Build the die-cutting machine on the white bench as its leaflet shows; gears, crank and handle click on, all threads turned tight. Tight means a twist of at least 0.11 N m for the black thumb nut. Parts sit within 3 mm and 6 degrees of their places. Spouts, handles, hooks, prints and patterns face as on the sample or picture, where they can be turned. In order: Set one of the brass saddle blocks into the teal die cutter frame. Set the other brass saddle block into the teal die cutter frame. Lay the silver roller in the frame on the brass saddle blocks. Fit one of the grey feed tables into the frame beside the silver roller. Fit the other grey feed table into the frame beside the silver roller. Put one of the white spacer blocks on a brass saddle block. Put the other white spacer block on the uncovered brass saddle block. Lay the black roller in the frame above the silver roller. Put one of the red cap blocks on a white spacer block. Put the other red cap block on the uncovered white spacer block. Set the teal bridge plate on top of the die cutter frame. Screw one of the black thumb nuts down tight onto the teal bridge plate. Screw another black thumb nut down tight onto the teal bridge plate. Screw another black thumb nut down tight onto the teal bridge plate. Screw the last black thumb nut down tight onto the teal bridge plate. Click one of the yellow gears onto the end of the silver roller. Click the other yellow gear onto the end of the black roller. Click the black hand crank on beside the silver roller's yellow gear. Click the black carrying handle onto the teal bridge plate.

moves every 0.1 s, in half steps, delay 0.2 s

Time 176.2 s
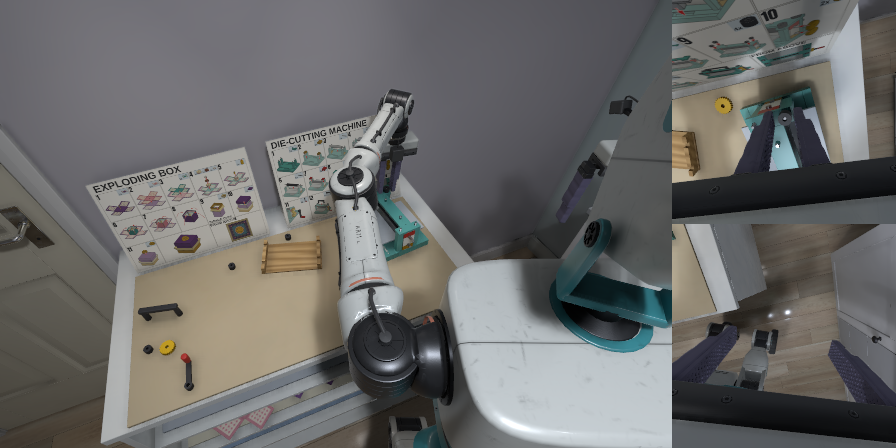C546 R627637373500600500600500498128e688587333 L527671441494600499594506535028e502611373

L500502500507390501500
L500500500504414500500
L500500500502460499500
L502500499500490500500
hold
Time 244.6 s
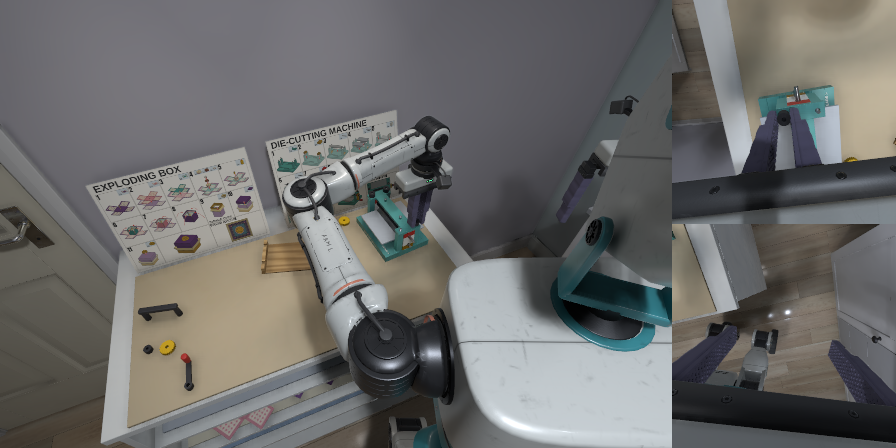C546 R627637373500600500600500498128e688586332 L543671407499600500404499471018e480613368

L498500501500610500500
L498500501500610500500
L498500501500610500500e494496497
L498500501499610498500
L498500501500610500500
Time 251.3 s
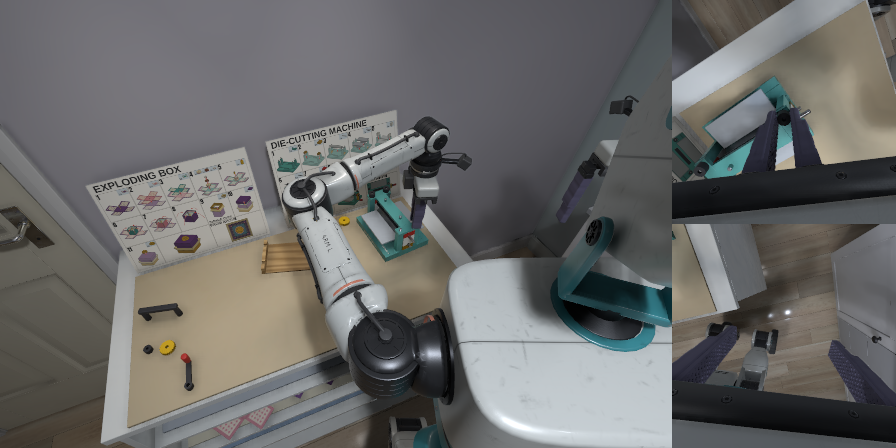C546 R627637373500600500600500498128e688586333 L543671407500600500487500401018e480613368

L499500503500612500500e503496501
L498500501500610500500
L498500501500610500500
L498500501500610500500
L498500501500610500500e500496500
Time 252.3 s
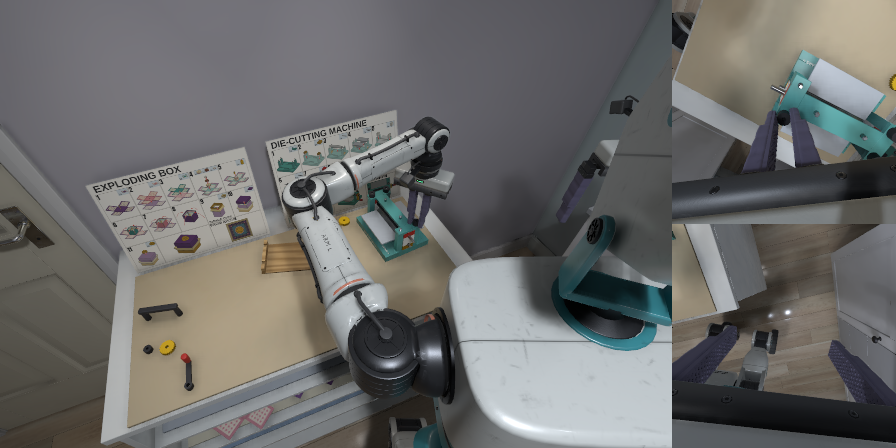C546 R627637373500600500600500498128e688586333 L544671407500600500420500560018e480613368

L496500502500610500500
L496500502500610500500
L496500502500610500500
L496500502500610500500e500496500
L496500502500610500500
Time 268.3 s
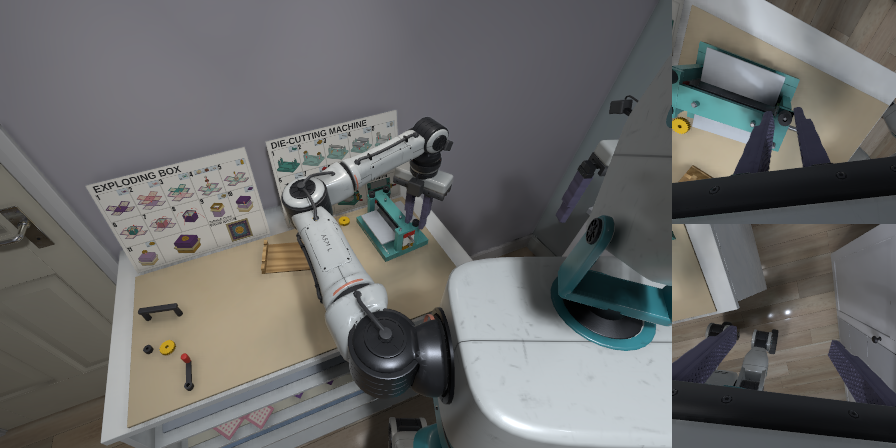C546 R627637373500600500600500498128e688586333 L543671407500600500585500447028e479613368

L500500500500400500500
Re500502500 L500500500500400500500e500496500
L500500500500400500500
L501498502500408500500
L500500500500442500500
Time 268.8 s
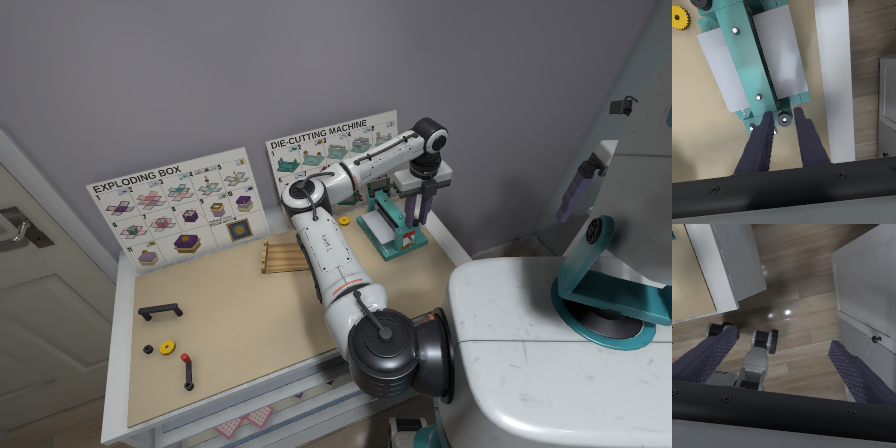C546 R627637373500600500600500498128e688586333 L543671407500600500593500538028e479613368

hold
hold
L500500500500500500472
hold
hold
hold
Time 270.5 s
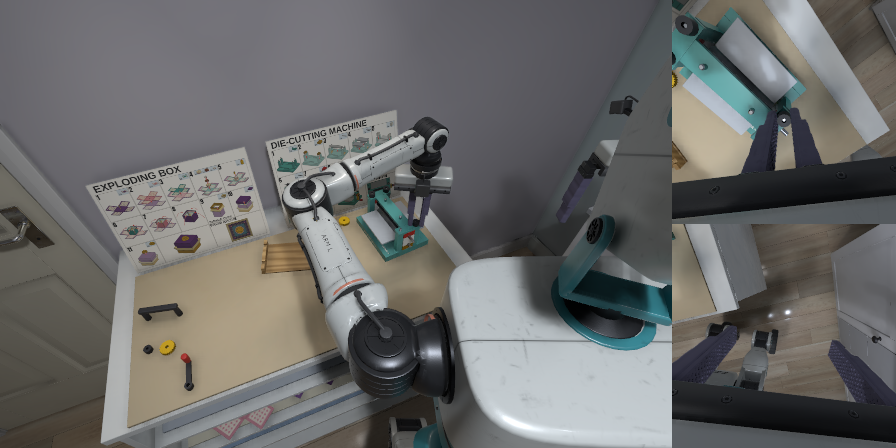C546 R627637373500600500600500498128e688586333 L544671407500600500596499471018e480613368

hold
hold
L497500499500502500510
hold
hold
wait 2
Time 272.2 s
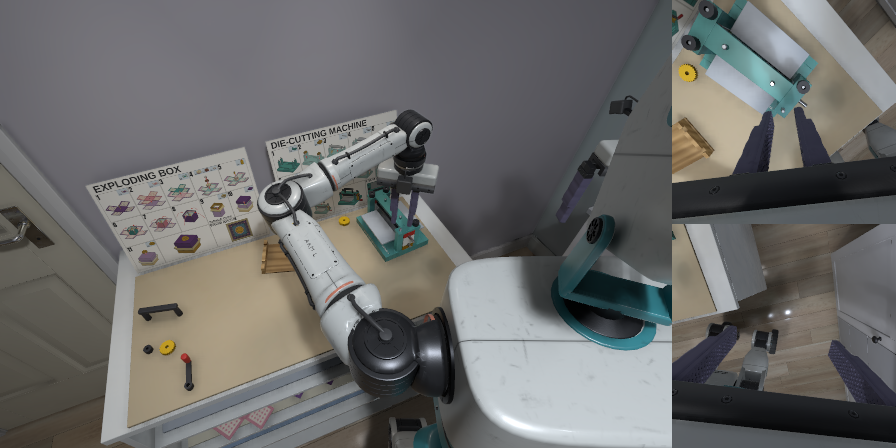C546 R627637373500600500600500498128e688586333 L531664400500600500595499470037e467611362

L453516476498480501500
L474510487498490501500
hold
hold
hold
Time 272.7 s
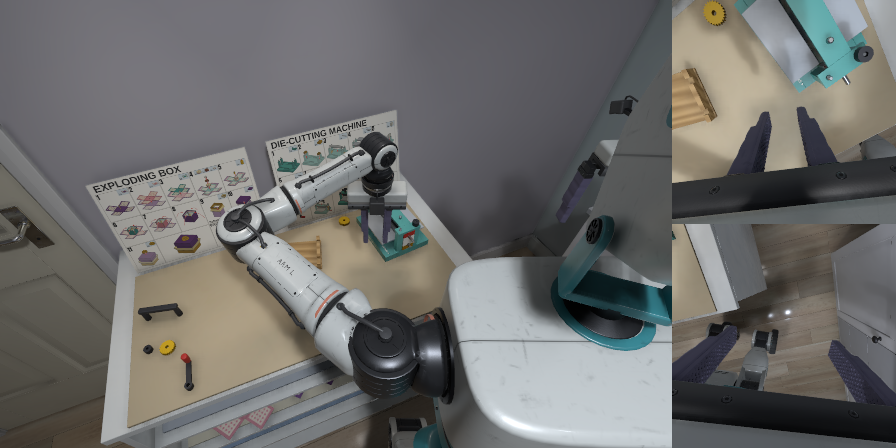C546 R627637373500600500600500498128e688586333 L515669392501600500600499492037e453613351

L500500500 B500500504
B500500516
B500500533
L497500499 B500500549
R496500500 B500500559
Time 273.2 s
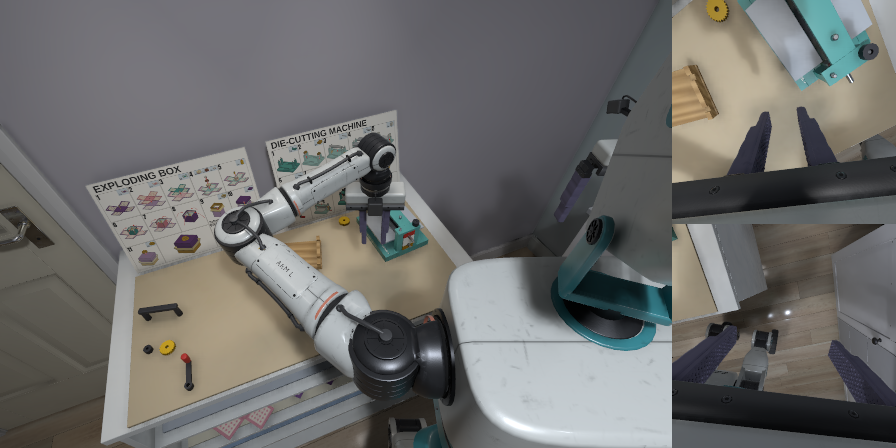C546 R625637375500600500600500500128e687586335 L513669391500600499600500494037e452613349

L497500499500498500500 B500500564
B500500564
B500500559
B500500548
B500500534
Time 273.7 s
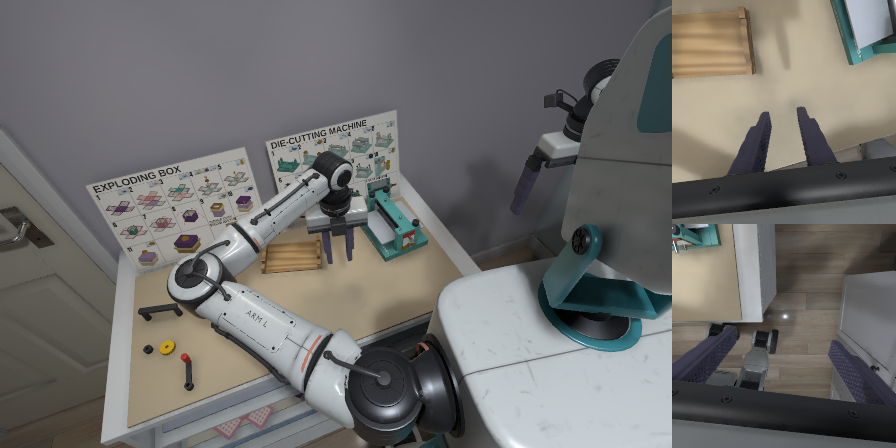C546 R603637385500600500598500522128e672586360 L490669376500600500599500517037e440613322

R503500501 L503500501 B500500517
L504500503500502500500
R503500501
hold
hold
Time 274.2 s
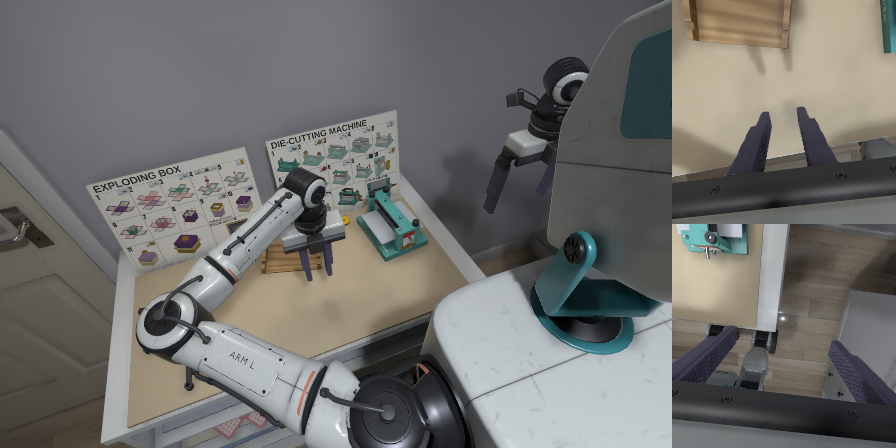C546 R591637388500600500595500532128e663586371 L480670367501600500596499527037e436613307

L481502494500490500500
L461504487500480500500
L444508480500470500500
L434510479500464500500
L429510477500462500500
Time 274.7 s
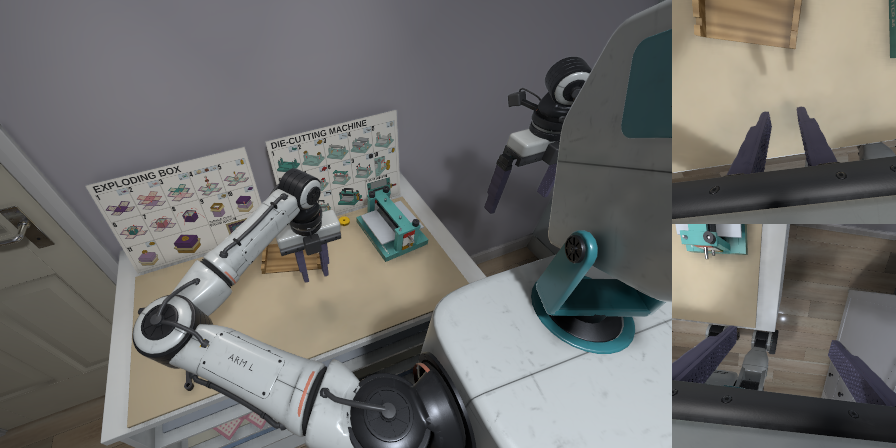C546 R592637388500600500595500532128e663586370 L476670366501600500594499533037e435613305

L427508478500462500500
L427508478500462500500
L429508477498462501500
L429510477498462501500
L429510477501462502500
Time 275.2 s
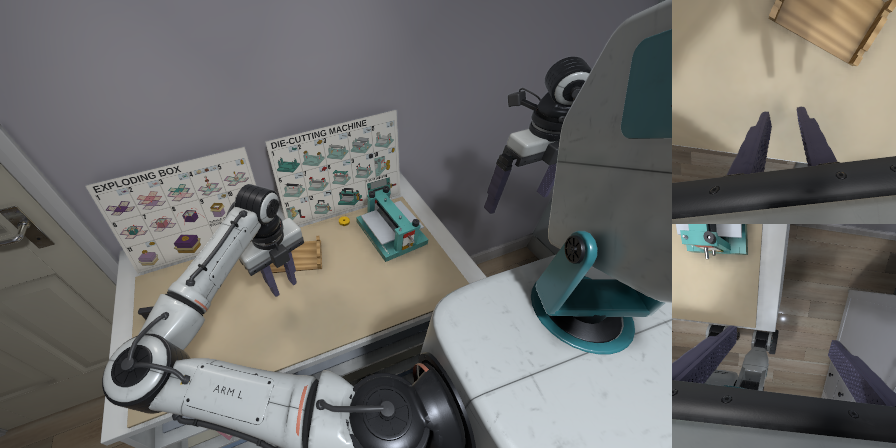C546 R592637388500600500595500532128e663586370 L457672361501600500577499564037e430615291

L429510477501462502500
L428508476500462500500
L429508477498462501500
L429510477498462501500e497494474
L427510478501462502500
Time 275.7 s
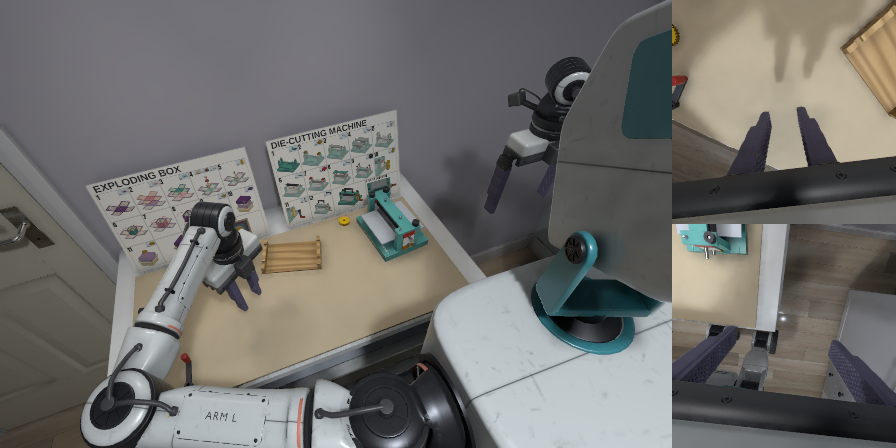C546 R592637388500600500595500532128e663586370 L437675354501600500549499587037e429615280

L427508478501462502500
L429508477500462500500
L429510477500462500500
L428510476499462503500
L429508477499462503500
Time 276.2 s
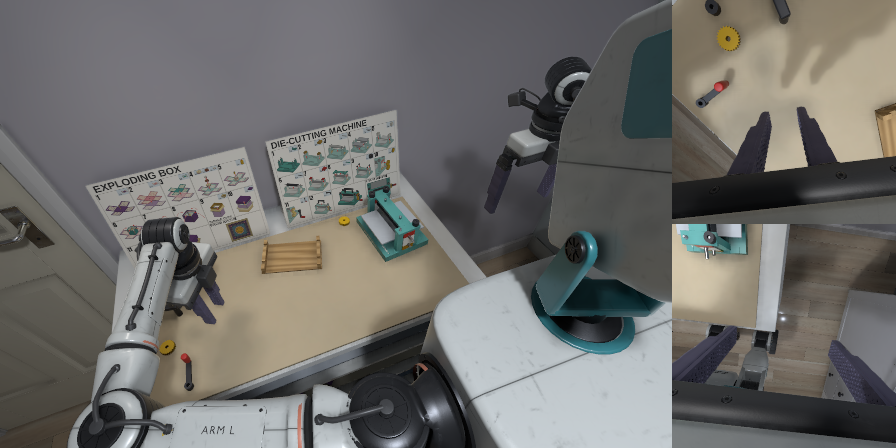C546 R592637388500600500595500532128e663586371 L417677348501600500514500599037e429615274

L429508479501462502500
L429510477501462502500
L428510476498462501500
L427508478498462501500
L428508480501462502500
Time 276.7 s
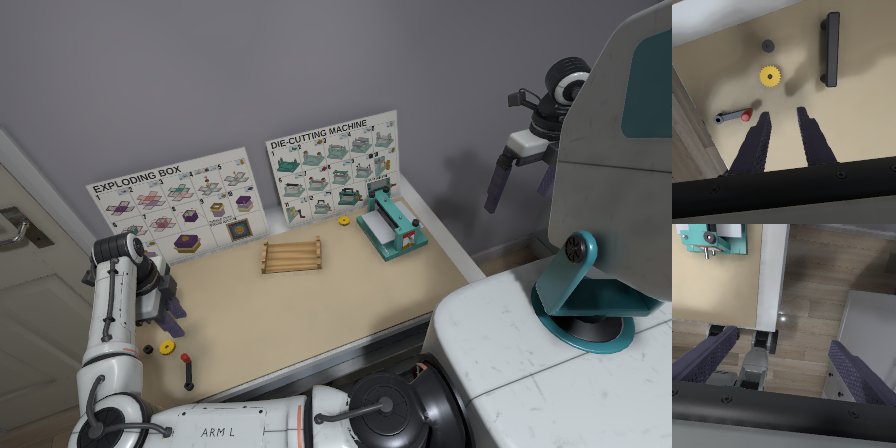C546 R592637388500600500595500532128e663586371 L397680342500600500477500597037e429616274

L431508478501464502500
L442508481501470502500e500498525
L459506488499478503500e502494520
L478502494499488503500
hold
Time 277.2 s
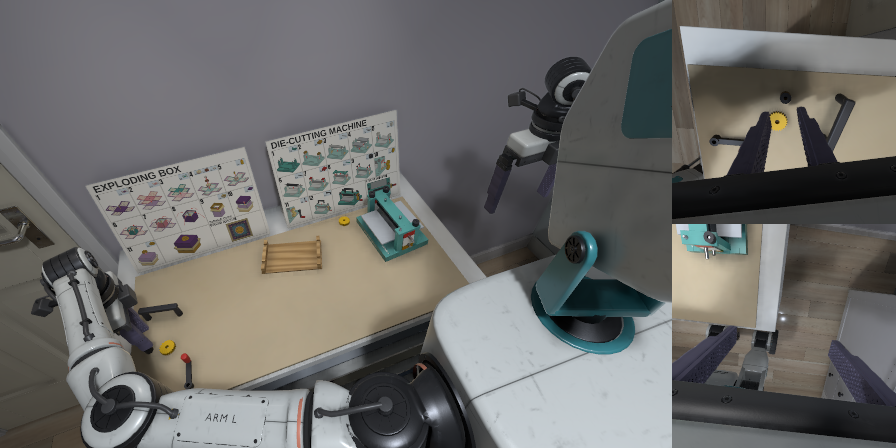C546 R592637388500600500595500532128e663586371 L379683336501600500446500584037e429616281

hold
L500500500500500500500
hold
hold
L501520502
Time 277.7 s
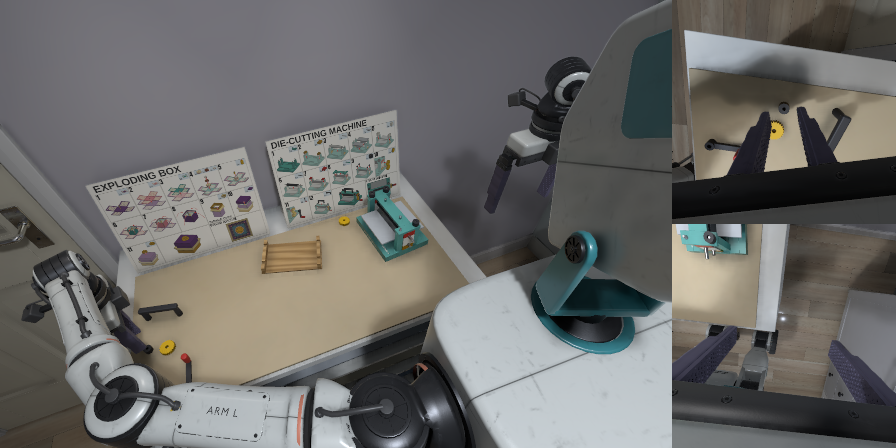C546 R592637388500600500595500532128e663586371 L376683335500600500441500581037e429616282

L502540504
L501548502
L501546502
L502536499
L500524500
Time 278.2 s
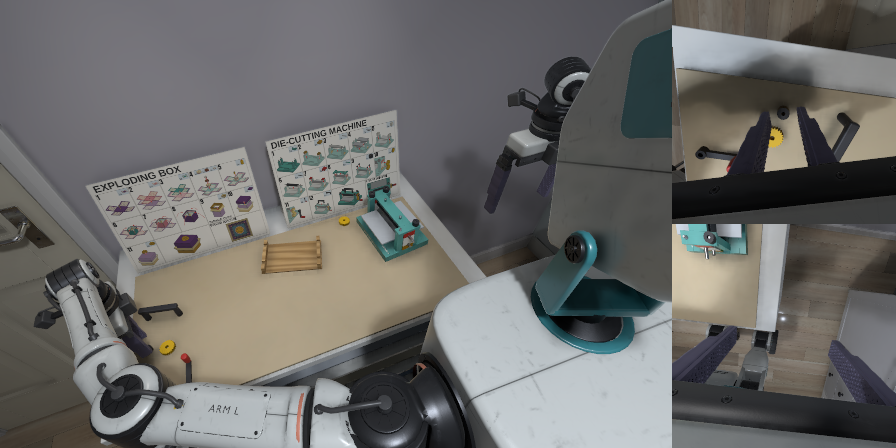C546 R592637388500600500595500532128e663586371 L376691336500600500442500581037e429618283

L500512500
L500504500
hold
L500500500500500500463
hold
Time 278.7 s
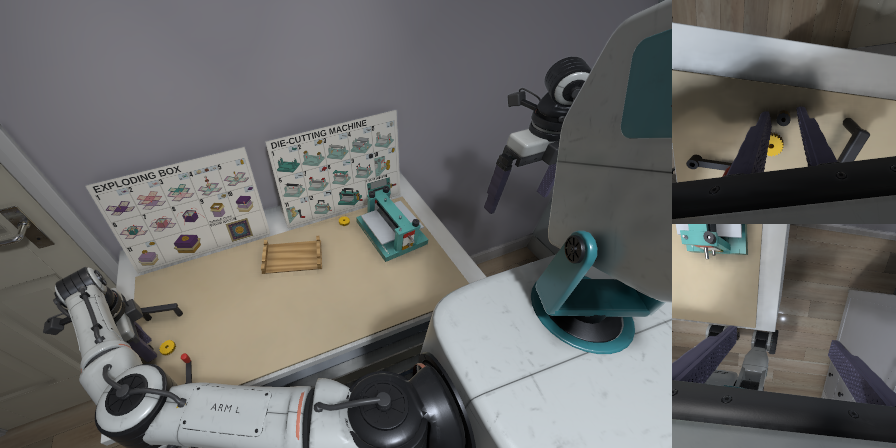C546 R592637388500600500595500532128e663586371 L376696336500600500442500581037e429620283

hold
hold
hold
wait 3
L500472500
L508444502500496500500
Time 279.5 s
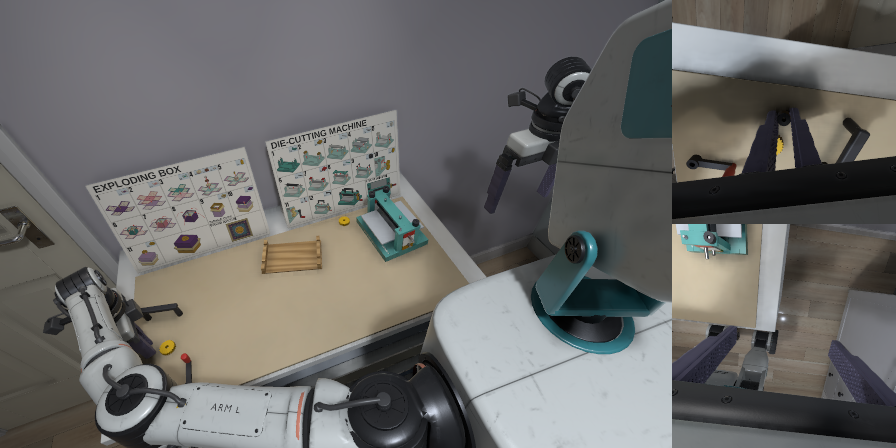C546 R592637388500600500595500532128e663586371 L376696336500600500442500581017e429620283

L533432514500488500500
L560434527500480500500
L577442533499476498500
L586452537499476498500
L592460539499478498500
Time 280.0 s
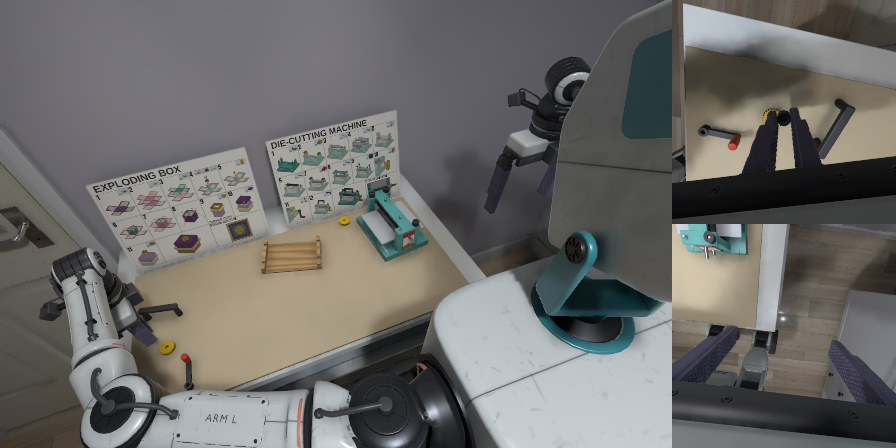C546 R592637388500600500595500532128e663586371 L383682339499600500435499576017e429616278

Re502500499 L594464540499478498500e500488504
L595468541501476497500e500488512
L595470541501476497500e502492520
L595474541499476498500
L595476541499476498500
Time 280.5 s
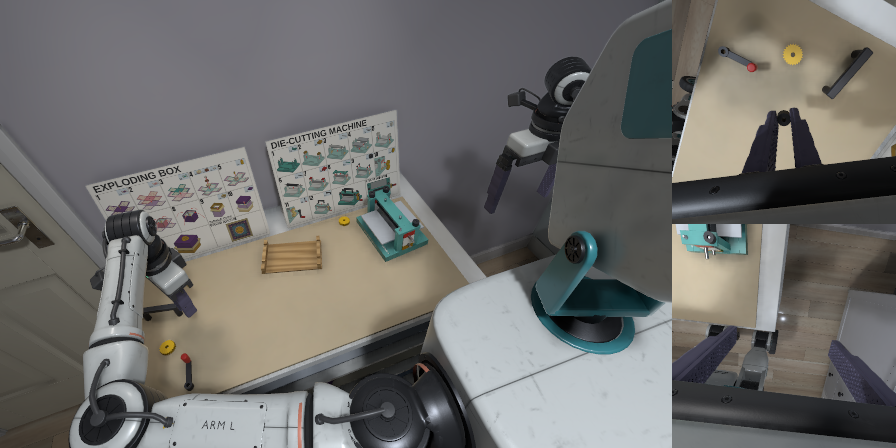C546 R592637388500600500595500532128e663586371 L408671349499600500420499560017e429613277

L596476543501478497500
L595478541501478497500
L595480541499476498500
L595480541499476498500e512486555
L595482541500476500500
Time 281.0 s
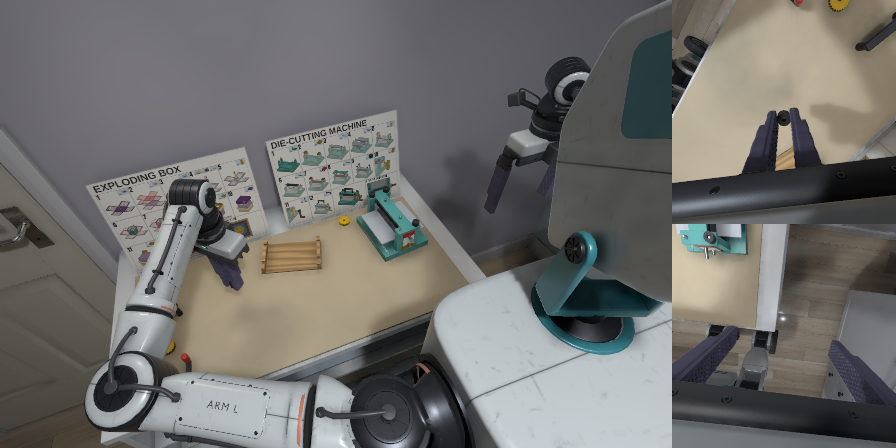C546 R592637388500600500595500532128e663586370 L434664360499600500409499541017e430613287

L598482542502476499500
L598484542501476497500
L595486541499476498500
L595488541500476500500
L598488542502478499500
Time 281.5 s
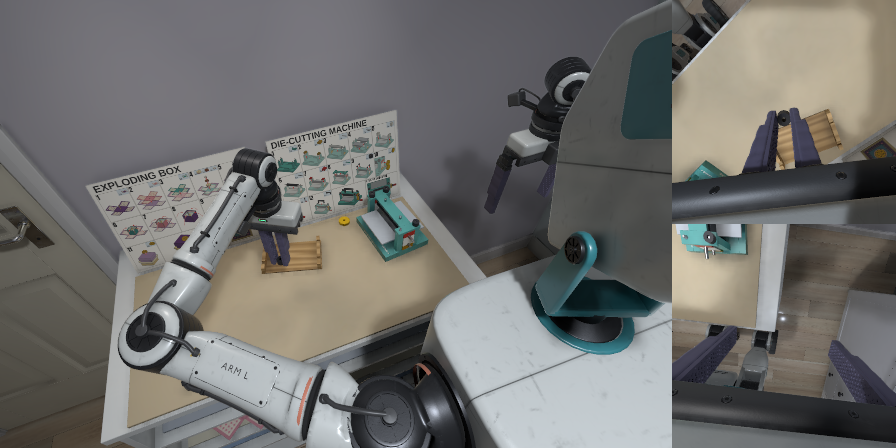C546 R592637388500600500595500532128e663586370 L461659372500600500402500519017e434610304

L598490542502478499500e544482569
L596492543499476498500
L596494543502476499500
L598496542502476499500
L598498542502478499500
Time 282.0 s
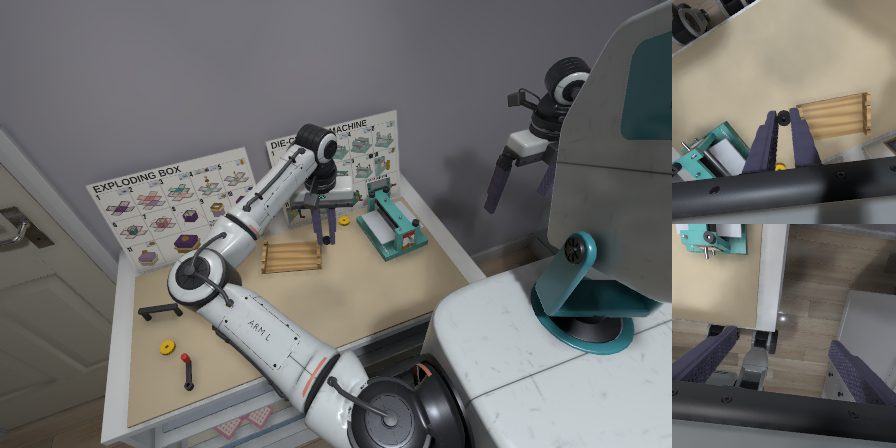C546 R592637388500600500595500532128e663586371 L488656383500600499400500497017e446606323

L596500543502478499500
L596506543502476499500e574490553
L595512541502476499500
L593522541502478499500
L584536536502480499500
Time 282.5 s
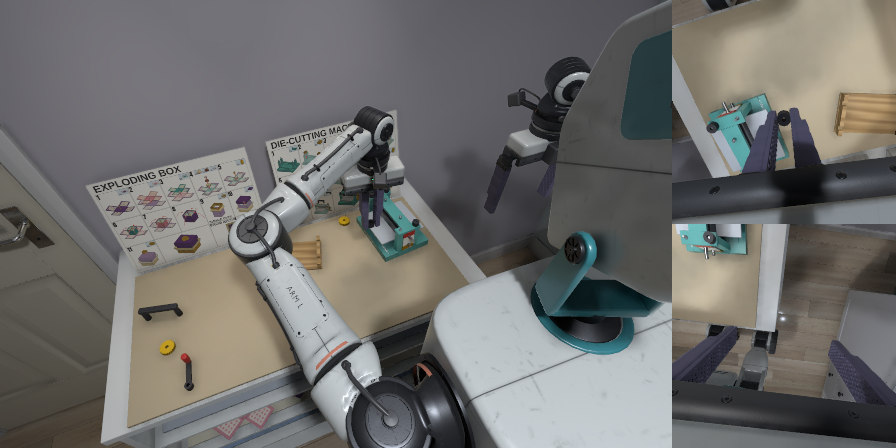C546 R592637388500600500595500532128e663586370 L515656394500600500403500475017e466604340

L555546525502484499500
L525546512500490500500
L506528503
L500510500
L497500499502500499500
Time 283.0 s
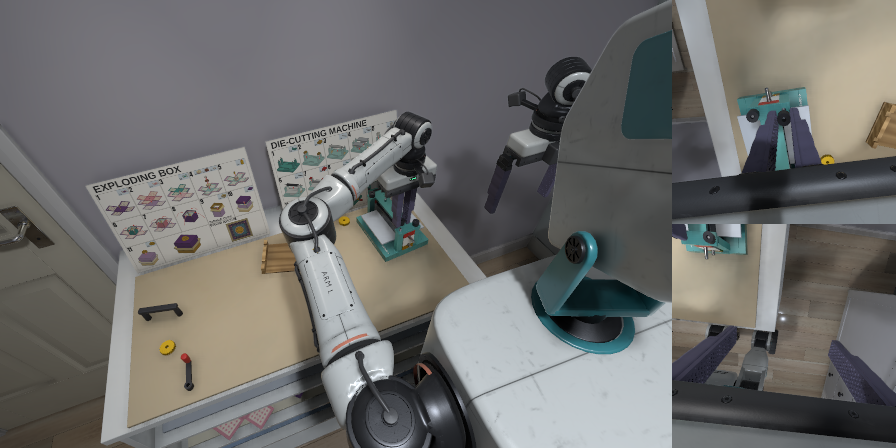C546 R592637388500600500595500532128e663586370 L533666402500600500409500459017e482608348

hold
L500500500
hold
L500508500
L498516501
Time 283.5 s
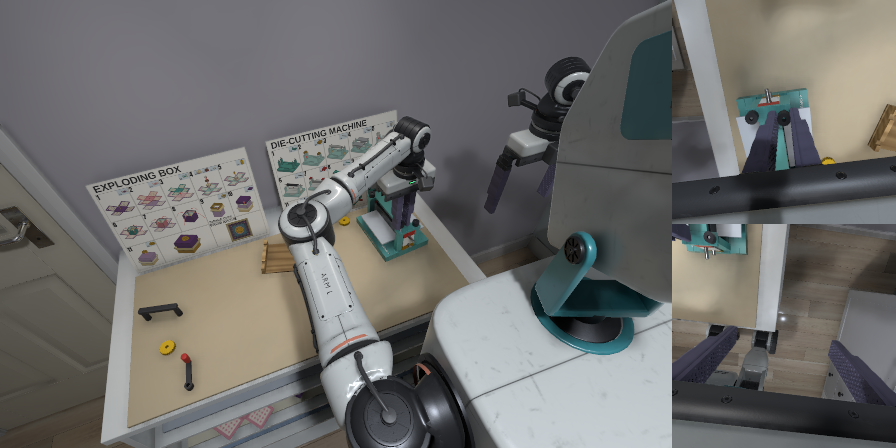C546 R592637388500600500595500532128e663586370 L533667402500600500409500459017e481609348

L498518501
L498514501
L500514500
hold
hold
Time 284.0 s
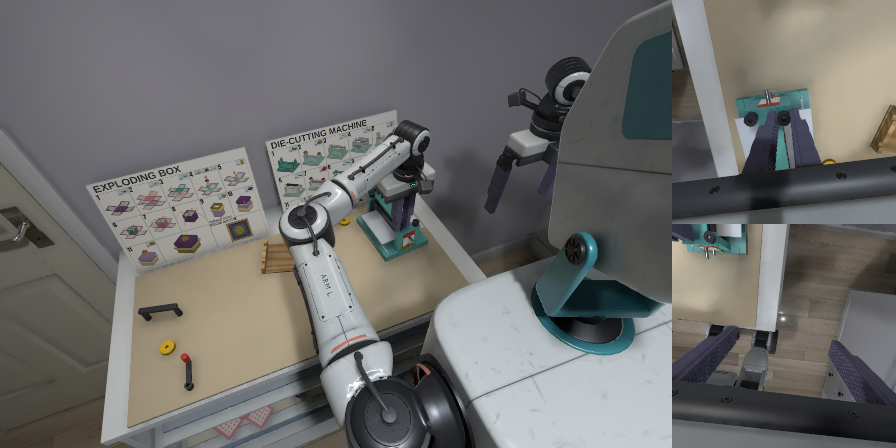C546 R592637388500600500595500532128e663586370 L533669402500600500409501459017e481610348

L499500498
L499488498
L500484500
Le503486501
hold
hold
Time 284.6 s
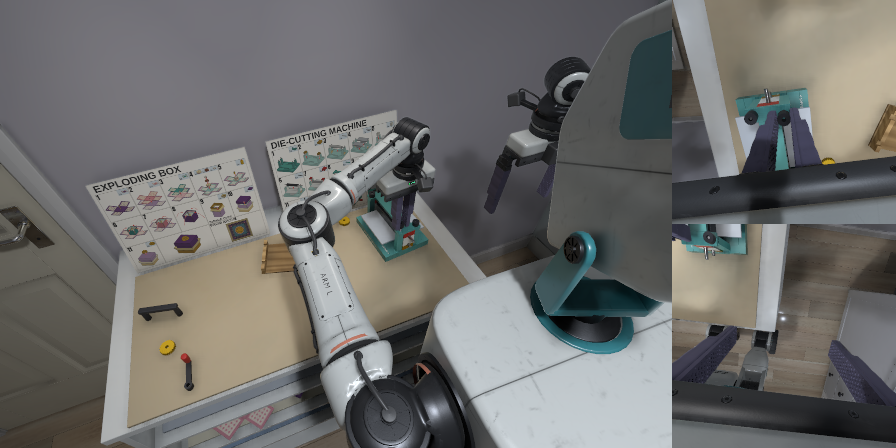C546 R592637388500600500595500532128e663586370 L533667402500600500409500459017e481610348

L500510500
L500516500
L500518500
L498514501
L500514500
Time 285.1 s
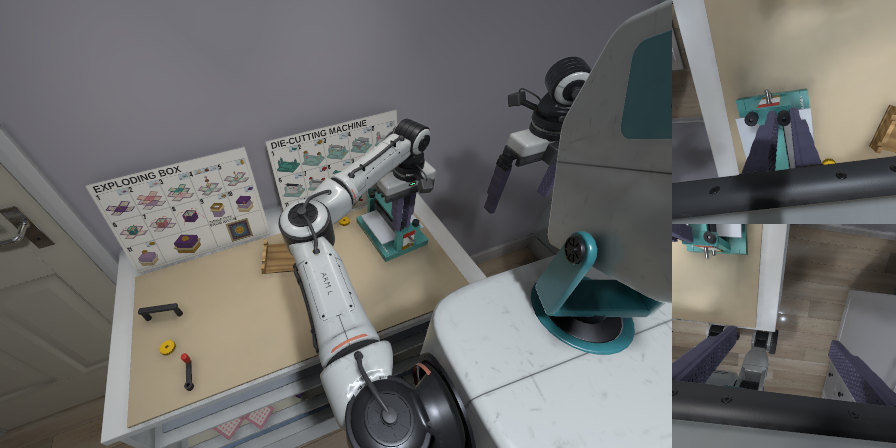C546 R592637388500600500595500532128e663586370 L533669402500600500409500459017e481609348

hold
hold
L498502501501542502500
L499502503501584502500
L498502501500600500500
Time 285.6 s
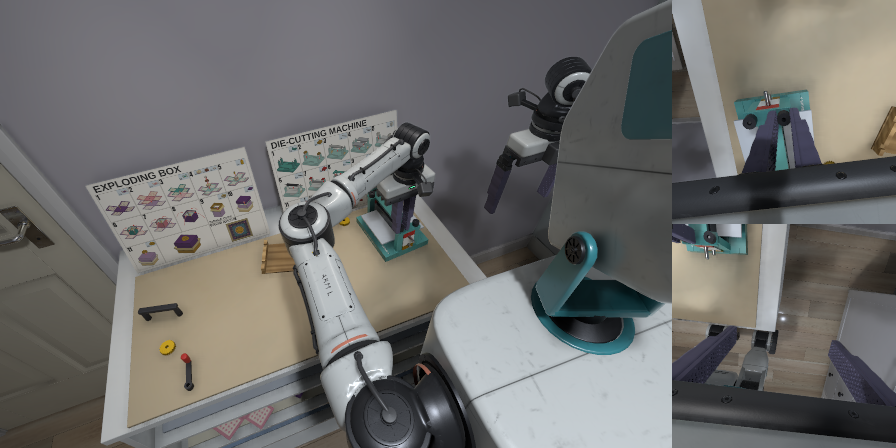C546 R592637388500600500595500532128e663586370 L533671402500600500409500459017e481610348

L498502501500602500500e500494500
L498502501501602502500
L498502501501600502500
L498502501500600500500
L498502501500602500500
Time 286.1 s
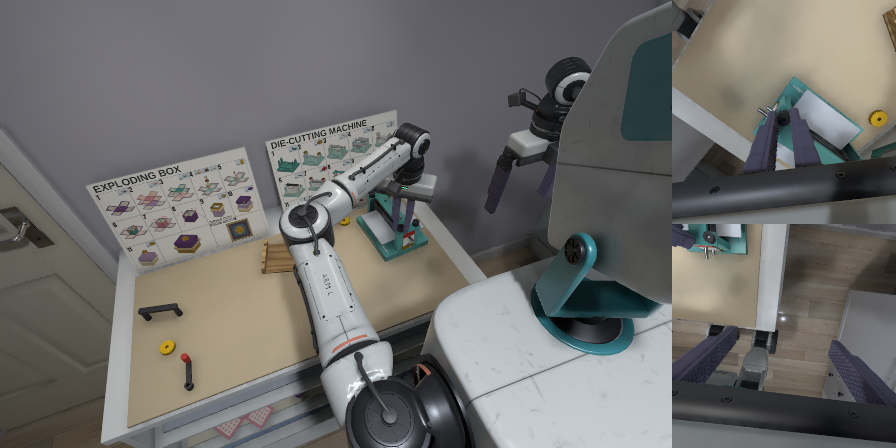C546 R592637388500600500595500532128e663587370 L533671402500600500411500545017e481610348

L496502502501602502500e500494500
L496502502500602500500
L497502504500602500500
L497502504501600502500
L497502504502600499500
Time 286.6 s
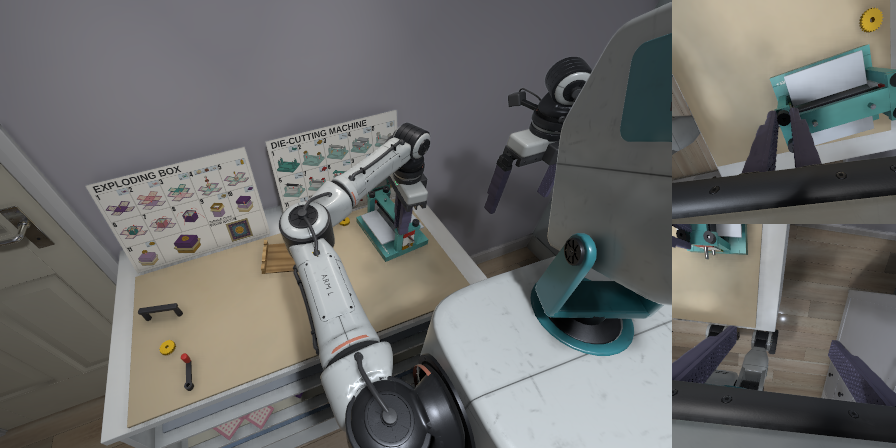C546 R592637388500600500595500532128e663587370 L533671402500600500485500599017e481610348

L497502504502602499500e498498501
L497502504503602501500
L497502504503600501500
L497502504500600500500
L497502504500602500500e499496498
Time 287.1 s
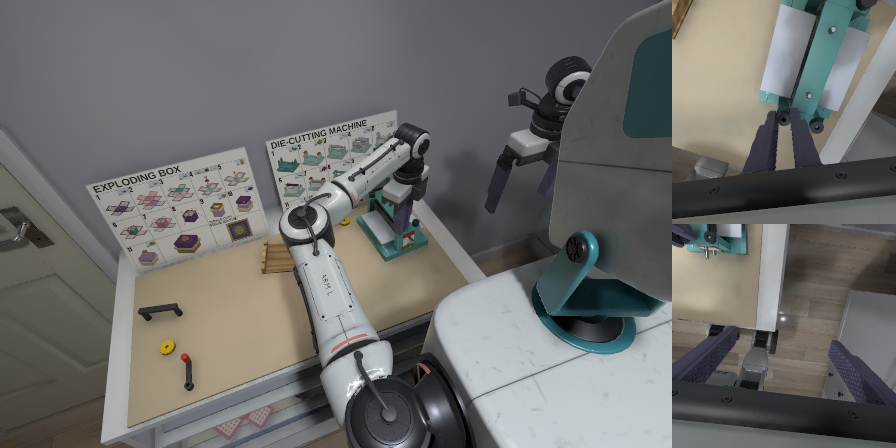C546 R592637388500600500595500532128e663586371 L533671402501600500573500569017e481611348

L497502504502602499500
L497502504502602499500
L498502505502600499500
L500502504502594499511e500496500
L500502504502558499500
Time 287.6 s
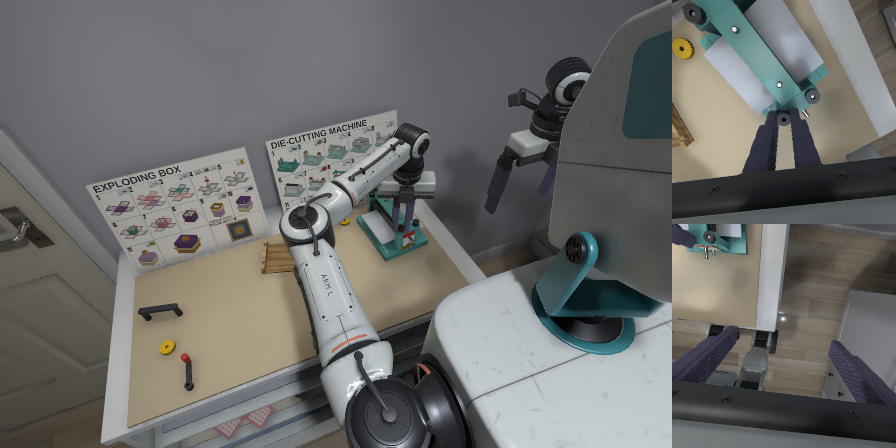C546 R592637388500600500595500532128e663586370 L533671401500600499598499480017e481611348

L500502504502520499500
hold
L500500500500500500500
hold
hold
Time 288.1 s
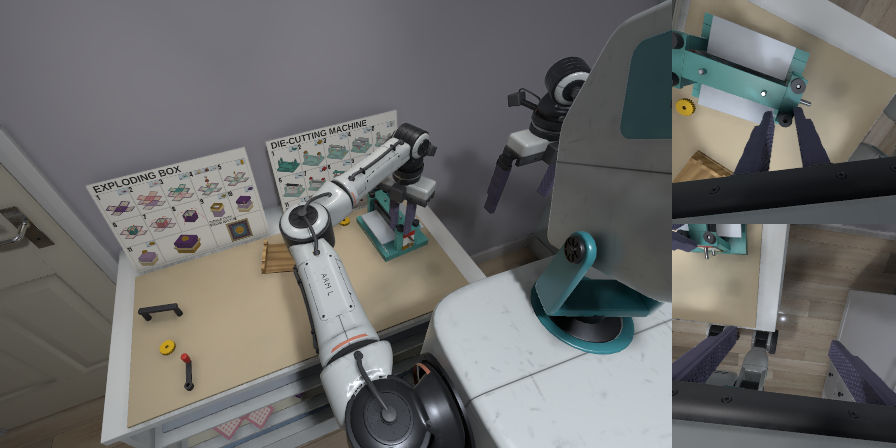C546 R592637388500600500595500532128e663586370 L533671402500600500579500439028e481611348

hold
L500500500500454500500
L500500500500408500500
L500500500500390500500
L500500500500390500500e496496497
L500500500500390500500
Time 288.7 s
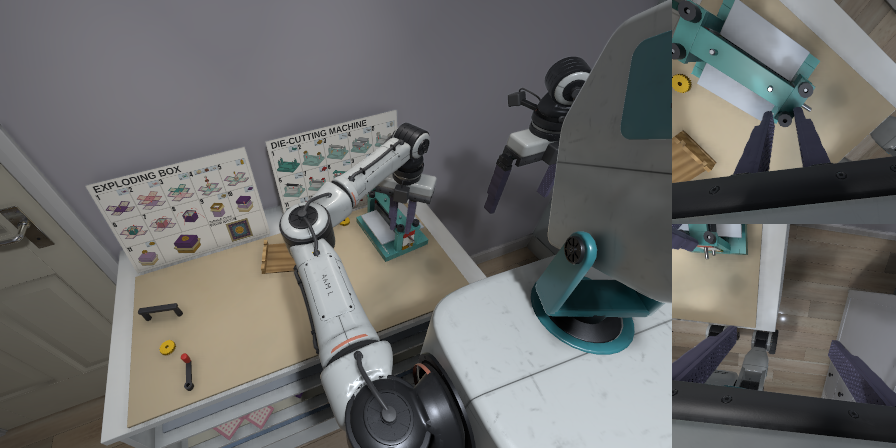C546 R592637388500600500595500532128e663586370 L533671402500600500595500469028e481611348

L500500500500390500500
L500500500500390500500
L500500500500390500500e500494500
L500500500500388500500
L500500500500388500500
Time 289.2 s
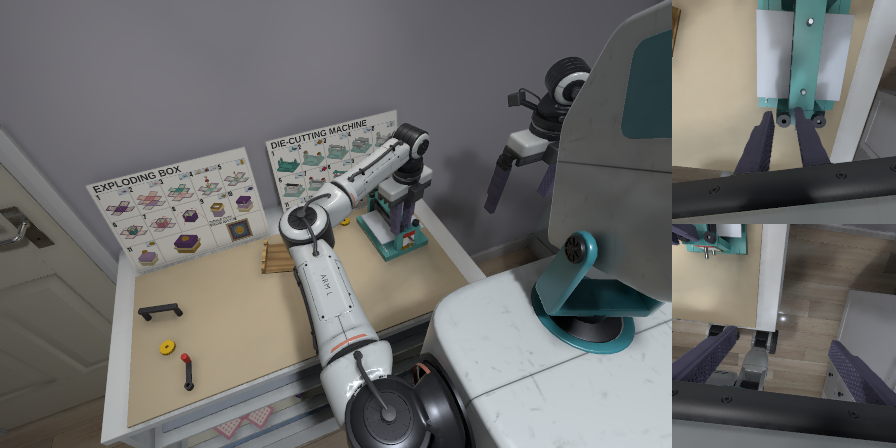C546 R592637388500600500595500532128e663586370 L533671402501600500575500566028e481611348

L500500500500390500500
L500500500500390500500
L500500500500390500500e504494503
L500500500500390500500
L500500500500390500500
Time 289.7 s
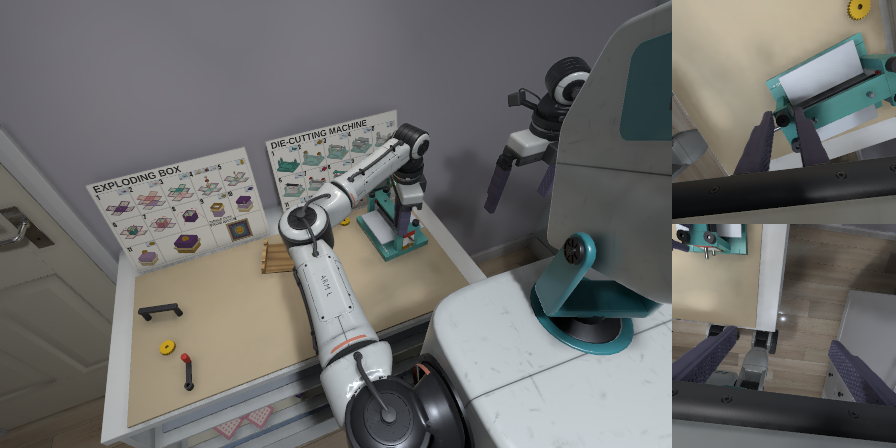C546 R592637388500600500595500532128e663587370 L533671402500600501480499598028e480611348

L500500500499390498500
L500500500500390500500e503496501
L500500500500390500500
L502500499500390500500
L500500500500390500500
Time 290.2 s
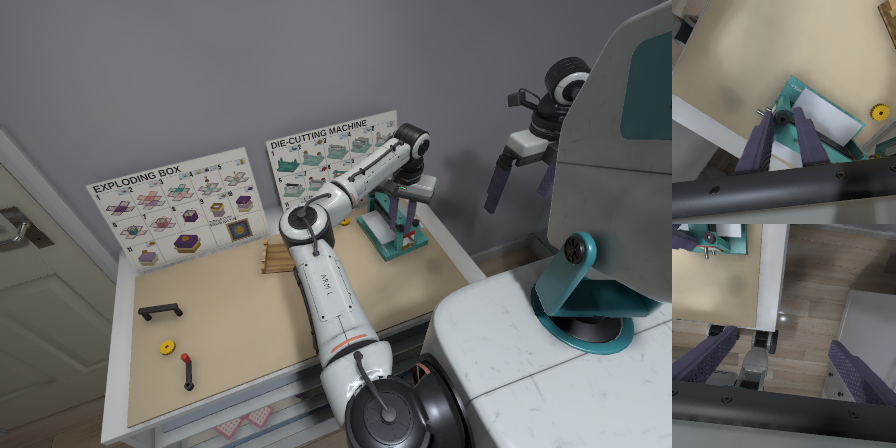C546 R592637388500600500595500532128e663587370 L533671402500600500405500532028e481611348

L500500500500390500500e499494498
L500500500499390498500
L500500500500390500500
L500500500500388500500
L500500500502388499500
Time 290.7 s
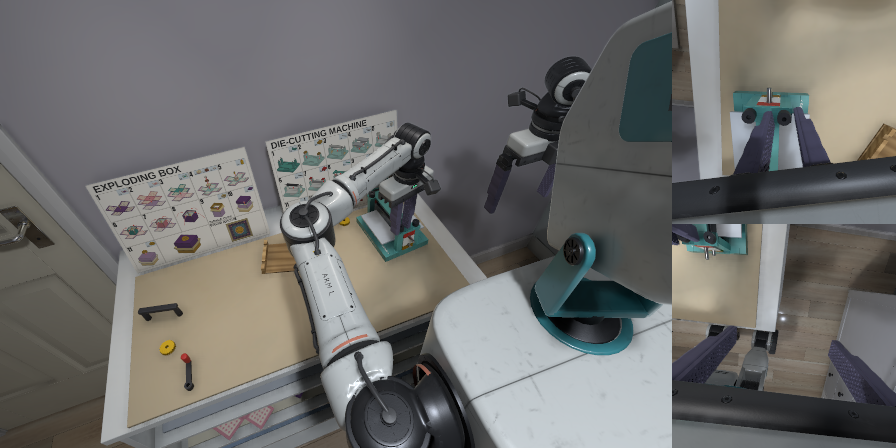C546 R592637388500600500595500532128e663587370 L533671402500600500424500435028e481610348

L497500499500390500500e497496499
L500500500500390500500
L503500501500398500500
L502502499500436500500
hold
